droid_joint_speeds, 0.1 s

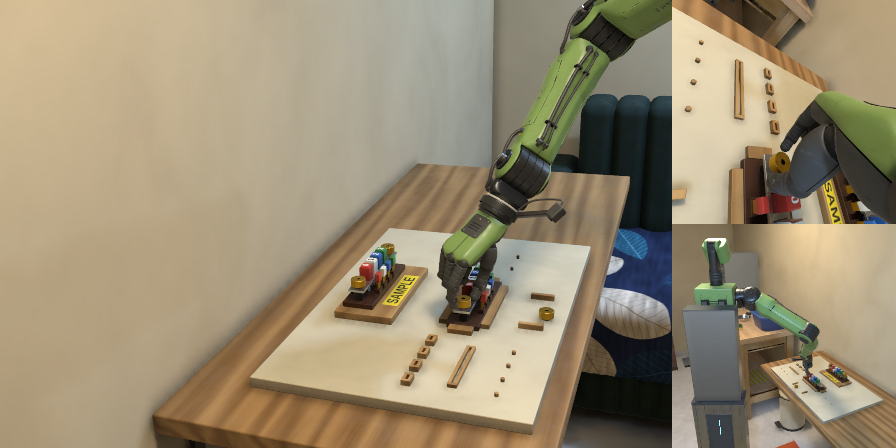R joints -44 58 94 -16 54, 275 -491 890, 3 -17 -99, 100 -7 4, 17, tips 16 24 124, 15 70 125, 6 43 72, -10 40 65. Torso joints 885. Base. Camera 1256 348 1491, -61 -71 -34, -75 66 -5

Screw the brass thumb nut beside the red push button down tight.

[0.01, 0.01, 0.02, -0.05, -0.03, 0.82, 0.000, 0.000, 0.000, 0.000, 0.000, 0.000, 0.000, -0.002, 0.015, 0.000, 0.001, 0.010, 0.000, 0.000, 0.000, 0.00]
